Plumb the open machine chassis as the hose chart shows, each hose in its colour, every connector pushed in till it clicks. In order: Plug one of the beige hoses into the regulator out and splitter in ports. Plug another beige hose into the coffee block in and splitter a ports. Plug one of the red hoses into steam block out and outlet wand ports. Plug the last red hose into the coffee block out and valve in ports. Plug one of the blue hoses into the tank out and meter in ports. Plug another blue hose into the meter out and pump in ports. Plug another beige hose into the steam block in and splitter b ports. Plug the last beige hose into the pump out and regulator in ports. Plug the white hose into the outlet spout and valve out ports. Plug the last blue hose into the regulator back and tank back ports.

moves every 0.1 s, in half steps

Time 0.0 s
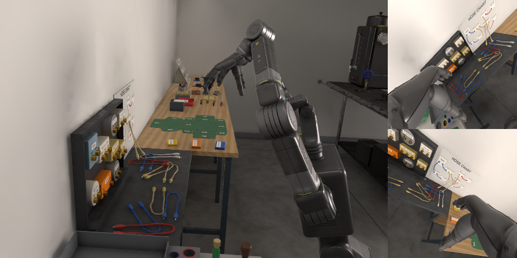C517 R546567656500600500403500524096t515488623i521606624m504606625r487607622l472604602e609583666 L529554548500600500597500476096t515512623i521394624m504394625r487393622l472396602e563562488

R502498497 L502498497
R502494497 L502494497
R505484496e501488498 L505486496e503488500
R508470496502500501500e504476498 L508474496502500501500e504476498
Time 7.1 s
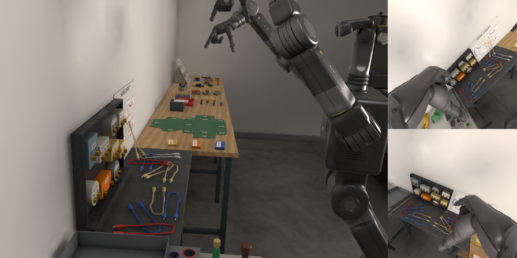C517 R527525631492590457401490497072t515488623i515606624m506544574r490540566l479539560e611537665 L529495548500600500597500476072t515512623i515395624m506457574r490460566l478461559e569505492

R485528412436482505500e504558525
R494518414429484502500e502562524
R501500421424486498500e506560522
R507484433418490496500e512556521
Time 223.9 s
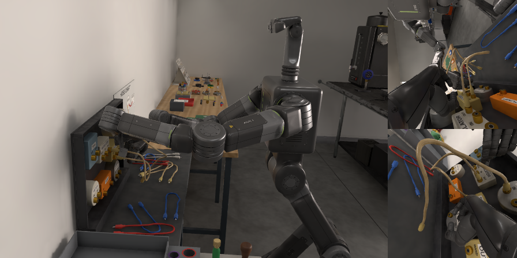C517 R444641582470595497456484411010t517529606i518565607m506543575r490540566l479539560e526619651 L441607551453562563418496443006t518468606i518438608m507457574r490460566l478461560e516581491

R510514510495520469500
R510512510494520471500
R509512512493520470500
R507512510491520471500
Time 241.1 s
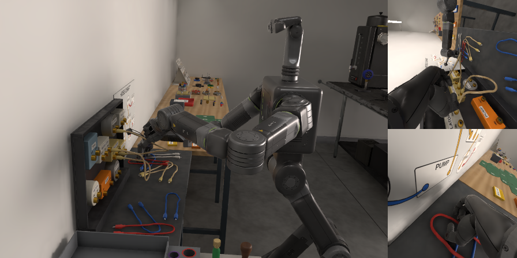C517 R435672663475597496483500599013t517527607i517567608m506544574r490540566l479539560e531625648 L460607549430570515480500402009t518471606i518436608m507457574r490460566l478461560e539577462

R503508500
hold
L502498501
hold
Rt501500500
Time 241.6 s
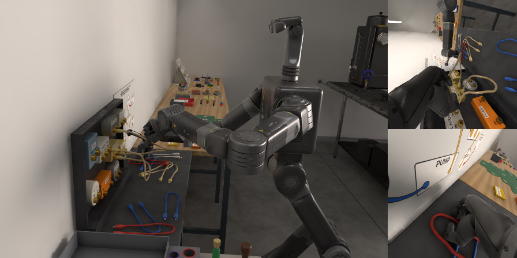C517 R435673663475597496483500599013t517527606i517567608m506544574r490540566l479539560e531625647 L460607549430570515480500402009t518471606i518436608m507457574r490460566l478461560e539577462

Rt500505500i500495500
hold
Ri500495500
Ri500495500
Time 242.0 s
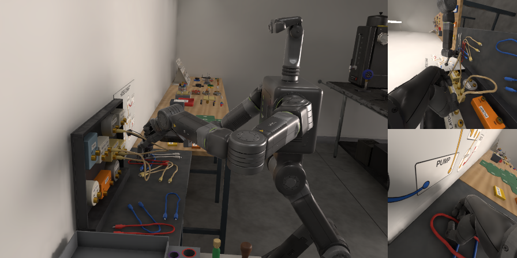C517 R435673663475597496483500599006t517532606i518562608m506544574r490540566l479539560e531625647 L460607549430570515480500402009t518471606i518436608m507457574r490460566l478461560e539577462

Ri500495500
Rt500502500i500495500
Rt500503500i500495500
Rt500504500i500495500
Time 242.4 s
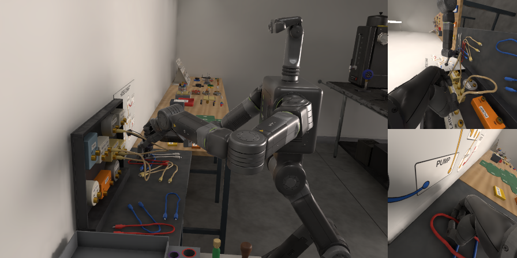C517 R435673663475597496483500599000t517534606i519555608m506544574r490540566l479539560e531625647 L460607549430570515480500402009t518471606i518436608m507457574r490460566l478461560e539577462

Ri500495500
Rt500503500i501495499
Rt500504500i501495499
Rt501500500i500499499
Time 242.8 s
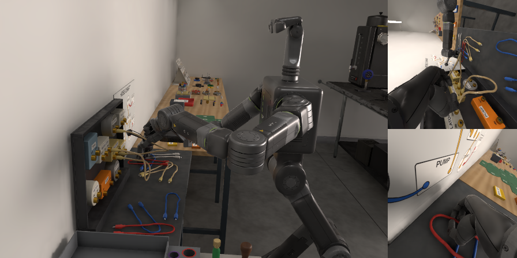C517 R435672663474597496483500599000t517536607i519554609m506544574r490540566l479539560e531625647 L460607549430570515480500402009t518471606i518436608m507457574r490460566l478461560e539577462

Rt501506497i501493496m500500499r500500499l500500499
Rt502512493i503488492m500500497r500500497l500500497
Rt502516491i503485490l501500497
Rm500500497r500500497
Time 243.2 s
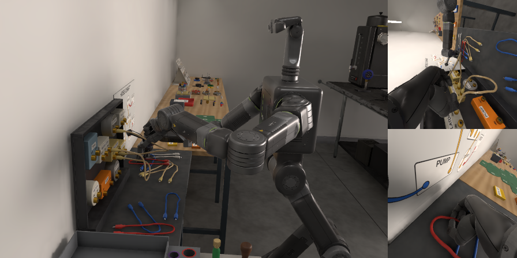C517 R435673663475597496483500599000t518537605i519553607m506544571r490540563l479539557e531625647 L460607549430570515480500402009t518471606i518436608m507457574r490460566l478461560e539577462

R503494500t502515492m500500497r500500497l501501497
R503482500m500500497
R502464501500498500500t501513493i502487492m500500497r500500497l500500498
R503450502500494500500t501508496i501491495m500500497r500501497l500500498
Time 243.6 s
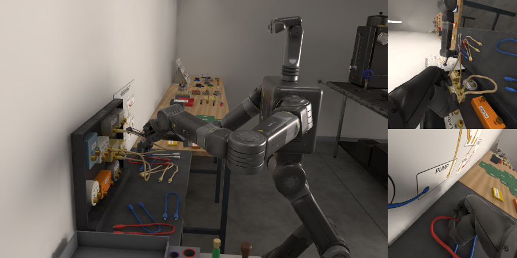C517 R435668663475597496482500598000t518537606i520553608m506544567r490540560l479540554e531625648 L460607549430570515480500402009t518471606i518436608m507457574r490460566l478461560e539577462

R504440501500484497500t501506497i501493496m500500497l500500498e503498522
R506436502501474496500m500500497r500501497l500501498e503498530
R506434502502468494500t500507497l500501498e503496537
R506440502503468492500m500501498r500501498e501494538
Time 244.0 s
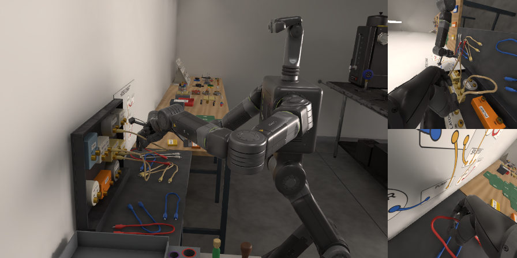C517 R436656663479598492465500594000t517536606i519553608m506544564r490541557l478541552e532625653 L460607549430570515480500402009t518471606i518436608m507457574r490460566l478461560e539577462

R507444500503466492500l500501499
R508448499503466492500r500502499
R510452500503466492500
R509452502502466494500
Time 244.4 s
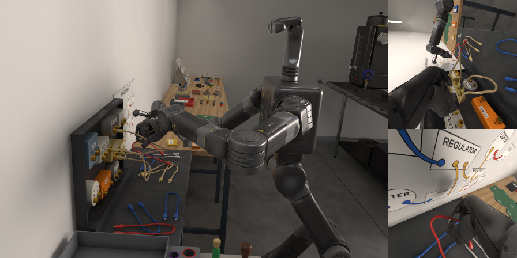C517 R437646662487599491443500582000t517536606i519553608m506545563r490543556l478542551e532623660 L460607549430570515480500402009t518471606i518436608m507457574r490460566l478461560e539577462

R510454500504468495500
R511454498505468494500
R512454497505466494500
R513452500506466495500
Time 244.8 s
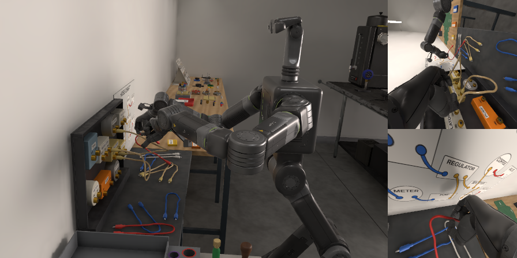C517 R440636662493599492425500567000t517536606i519553608m506545563r490543556l478542551e532621665 L460607549430570515480500402009t518471606i518436608m507457574r490460566l478461560e539577462

R516452499505468496500e501480533
R520450497505466496500e500476537
R521448495505466496500e499478534
R524446495506466495500
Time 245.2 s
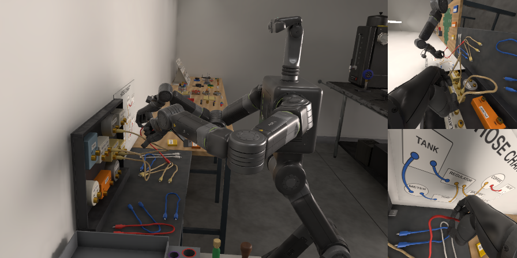C517 R443626661497600495412500547000t517536606i519553608m506545563r490543556l478542551e533617672 L460607549430570515480500402009t518471606i518436608m507457574r490460566l478461560e539577462

R529442494505470496500
R532442494504476498500
R532448494504482498500
R528458496
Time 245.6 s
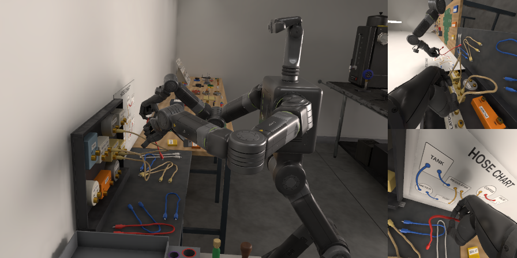C517 R449616660499600499405500532000t517536606i519553608m506545563r490543556l478542551e532614676 L460607549430570515480500402009t518471606i518436608m507457574r490460566l478461560e539577462

R520472497
hold
hold
R503498500
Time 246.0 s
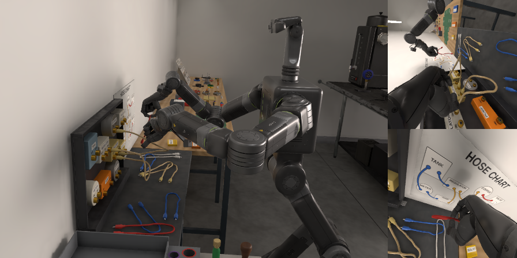C517 R451613660500600498405500532000t517536606i519553608m506545563r490543556l478542551e532613676 L460607549430570515480500402009t518471606i518436608m507457574r490460566l478461560e539577462

hold
hold
hold
hold
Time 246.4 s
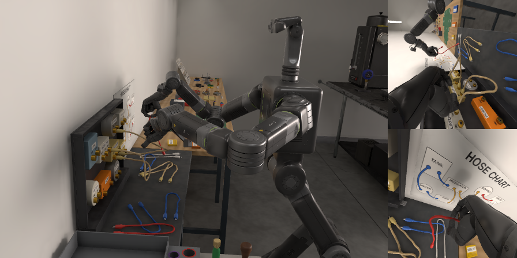C517 R451613660500600498405500532000t517536606i519553608m506545563r490543556l478542551e532613676 L460607549430570515480500402009t518471606i518436608m507457574r490460566l478461560e539577462

hold
hold
hold
hold
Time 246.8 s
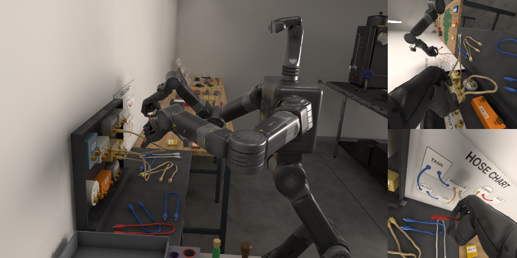C517 R451613660500600498405500532000t517536606i519553608m506545563r490543556l478542551e532613676 L460607549430570515480500402009t518471606i518436608m507457574r490460566l478461560e539577462

hold
hold
hold
hold
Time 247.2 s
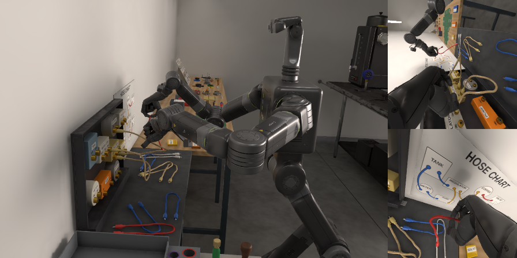C517 R451613660500600498405500532000t517536606i519553608m506545563r490543556l478542551e532613676 L460607549430570515480500402009t518471606i518436608m507457574r490460566l478461560e539577462

hold
hold
hold
hold
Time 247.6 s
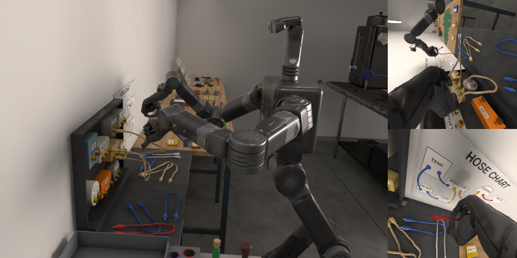C517 R451613660500600498405500532000t517536606i519553608m506545563r490543556l478542551e532613676 L460607549430570515480500402009t518471606i518436608m507457574r490460566l478461560e539577462

hold
hold
hold
hold
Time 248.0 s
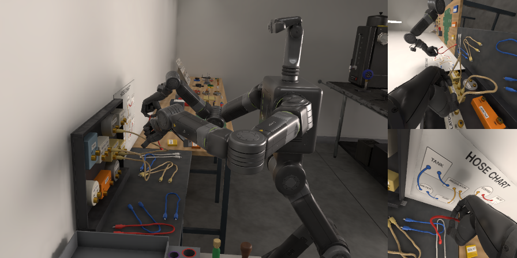C517 R451613660500600498405500532000t517536606i519553608m506545563r490543556l478542551e532613676 L460607549430570515480500402009t518471606i518436608m507457574r490460566l478461560e539577462

R501498481
R500498463500498500500
R499496454503488500500
R499496457506478499500
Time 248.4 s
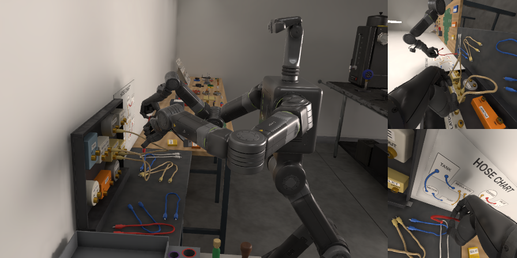C517 R451613653500600500404500527000t517536606i519553608m506545563r490543556l478542551e530613673 L460607549430570515480500402009t518471606i518436608m507457574r490460566l478461560e539577462

R500496463506470499500
R501498466506468499500
R501498471507468500500
R500500473507468500500
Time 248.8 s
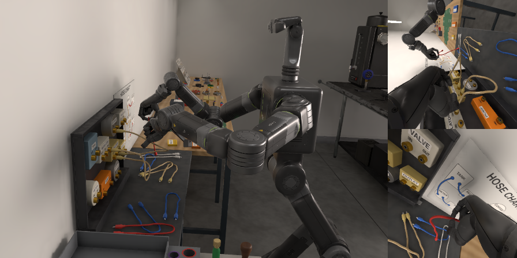C517 R450613646500600504400500508000t517536606i519553608m506545563r490543556l478542551e529613672 L460607549430570515480500402009t518471606i518436608m507457574r490460566l478461560e539577462

R502498474507468500500
R501498476506468499500
R501498476506468502500
R501498476506468502500
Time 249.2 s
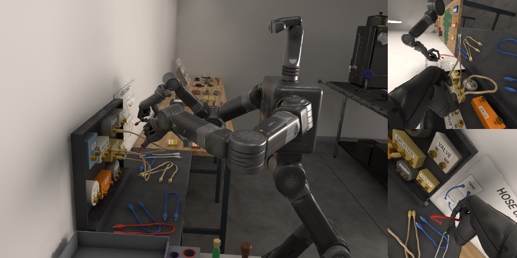C517 R450613641499600509401500484000t517536606i519553608m506545563r490543556l478542551e529612672 L460607549430570515480500402009t518471606i518436608m507457574r490460566l478461560e539577462

R502498477506470502500
R501498478506470502500
R501498478506468502500
R501498478508468503500
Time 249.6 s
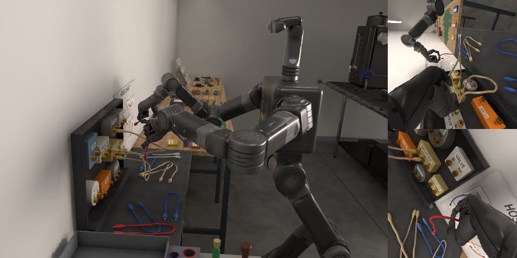C517 R450613636495599513408500460000t517536606i519553608m506545563r490543556l478542551e528611672 L460607549430570515480500402009t518471606i518436608m507457574r490460566l478461560e539577462

R501498478506468505500
R501498478505468504500
R503498480505468504500
R503498480506468505500
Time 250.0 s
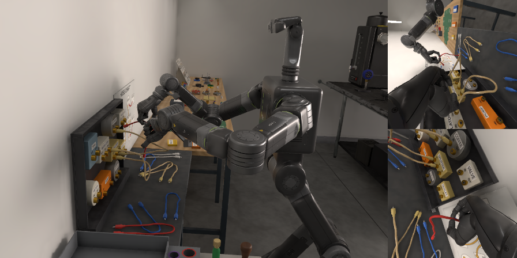C517 R449614631488598516420500440000t518536606i519553608m506545563r490543556l478542551e527610672 L460607549430570515480500402009t518471606i518436608m507457574r490460566l478461560e539577462

R503498480505468506500
R503498480504468505500
R502500477504468505500
R502500477504468505500
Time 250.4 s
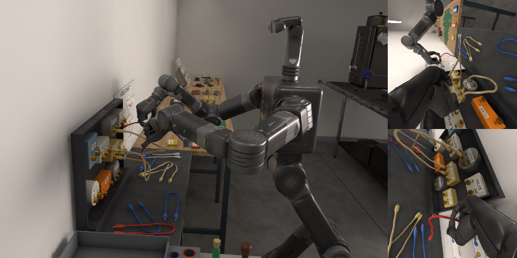C517 R449614626481597516436500423000t518536606i519553608m506545563r490543556l478542551e527609672 L460607549430570515480500402009t518471606i518436608m507457574r490460566l478461560e539577462

R504498478504468505500
R503498480504468505500
R504498478504468508500
R502500477504468508500
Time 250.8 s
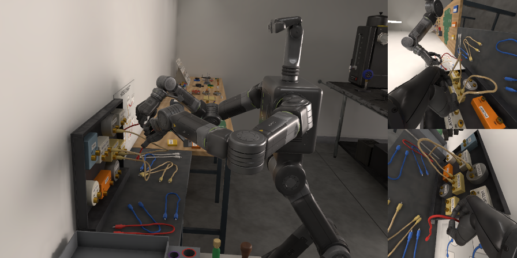C517 R449614622473595513455500411000t517536606i519553608m506545563r490543556l478542551e526609671 L460607549430570515480500402009t518471606i518436608m507457574r490460566l478461560e539577462

R502500477502468507500
R503500475502468507500
R505498476502470507500
R505500476501470506500
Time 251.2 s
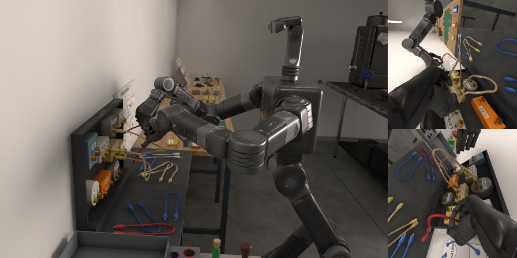C517 R449614616466594509476500403000t517536606i519553608m506545563r490543556l478542551e525608670 L460607549430570515480500402009t518471606i518436608m507457574r490460566l478461560e539577462

R503500475500468507500
R503502472500468507500
R505502469501468508500
R508504466500470507500
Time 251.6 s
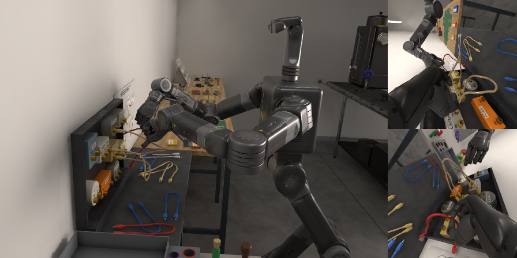C517 R449615610461592500499500400000t517536606i519553608m506545563r490543556l478542551e523607667 L460607549430570515480500402009t518471606i518436608m507457574r490460566l478461560e539577462

R512508457500474507500
R522516454499478504500
R545526476
R567534507
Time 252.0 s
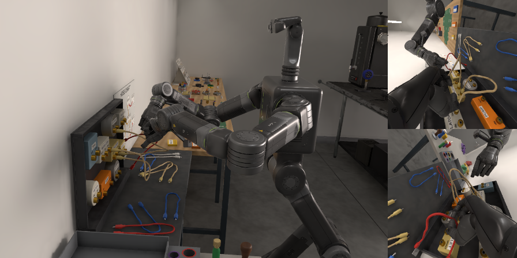C517 R456619603459591495511500401000t517536606i519553608m506545563r490543556l478542551e524610665 L460607549430570515480500402009t518471606i518436608m507457574r490460566l478461560e539577462

R580544517500500500500
R580550507t501509496i501491495
R572558496t501510495i502490494
R566564492t501512494i500489493
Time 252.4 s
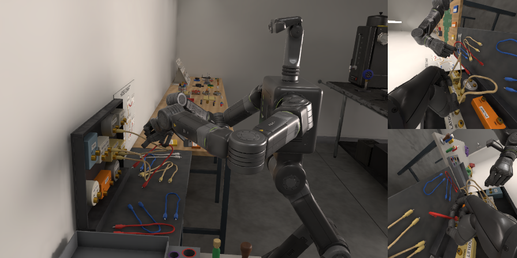C517 R471631604458591495511500401000t518536606i521553608m506545563r490543556l478542551e536620672 L460607549430570515480500402009t518471606i518436608m507457574r490460566l478461560e539577462

R559572491t500507497i498493496
R556576489
R548578489
R543582489
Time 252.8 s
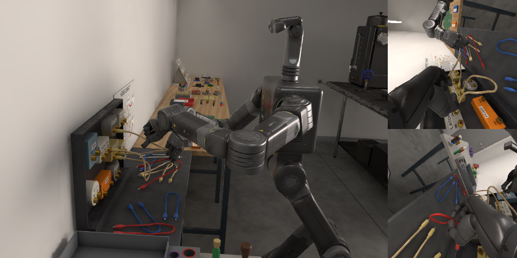C517 R481647601459591495511500401000t517536607i519552608m506545563r490543556l478542551e547629675 L460607549430570515480500402009t518471606i518436608m507457574r490460566l478461560e539577462

R532586494
R524588501e550530497
R515580504
R509570504
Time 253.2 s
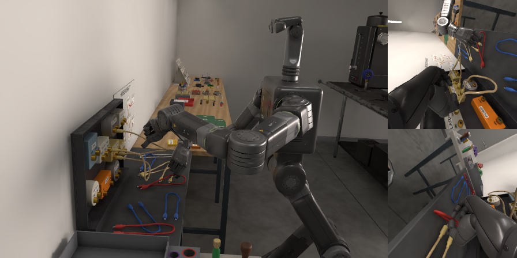C517 R486664601459591495511500401000t517536606i519552608m506545563r490543556l478542551e557635675 L460607549430570515480500402009t518471606i518436608m507457574r490460566l478461560e539577462

R505552504
R503540502
R502520501
R503506500
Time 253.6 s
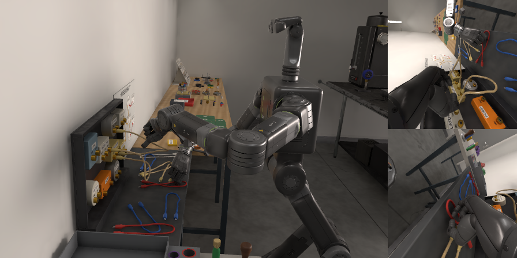C517 R486671601459591495511500401000t517536606i519552608m506545563r490543556l478542551e560636674 L460607549430570515480500402009t518471606i518436608m507457574r490460566l478461560e539577462

hold
R502498501
hold
Rt501506497i501494496m500500501r500500501l500500501
Rt501501499i500501498m500498503r499500503
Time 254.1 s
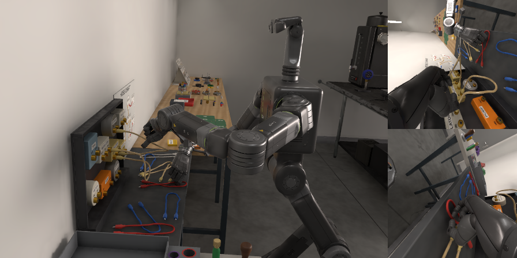C517 R486672601459591495511500401000t517536606i519553608m506545563r490543556l478542551e560636674 L460607549430570515480500402009t518471606i518436608m507457574r490460566l478461560e539577462

Rt501495501i499509499m500498507r500498507l500499504
Rt501492502i499512500m500500510r500497508l501498505
Ri499510500m500501507r500498506
Rt500497500i499504501r500499503
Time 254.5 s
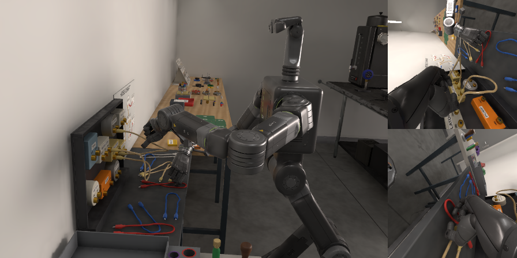C517 R486671601459591495511500401010t518529607i518565607m507544573r490540565l478540556e560636674 L460607549430570515480500402009t518471606i518436608m507457574r490460566l478461560e539577462

Rm500500502r500500502l500500502
hold
R502492501l500500502 L513498502
R501480498 L535500503
R500466497500498503500 L557508510
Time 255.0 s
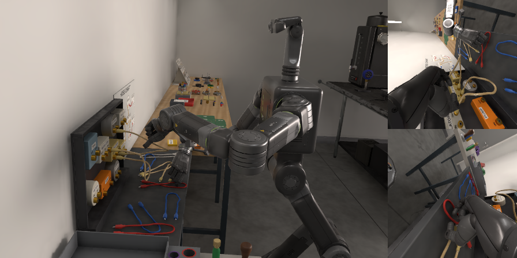C517 R486670601459591495511500401010t518529607i517565608m507543574r490540566l478540559e560636674 L463607549430570515480500402009t518471606i518436608m507457574r490460566l478461560e540577461

R497456498501496506500l501499501 L576520519
R488452496498492509500 L578534533e520502487
R478452493498488513500 L570548547
R470458493497486518500 L555560560500502500500
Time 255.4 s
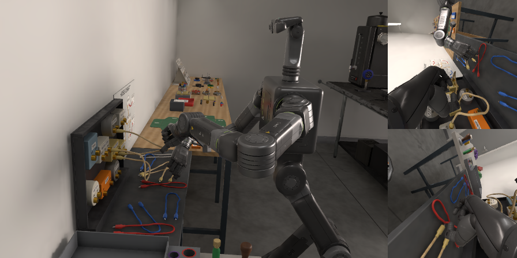C517 R483661600453588492517500401010t518529607i517565608m507543574r490540566l479539560e556634675 L477614555430569515480500402009t518471606i518436608m507457574r490460566l478461560e544578459

R464468491497486518500 L540568567
R461476489495484516500 L528570570500502500500
R462484487495484516500 L519570571500502500500
R462490487494486518500 L515572571
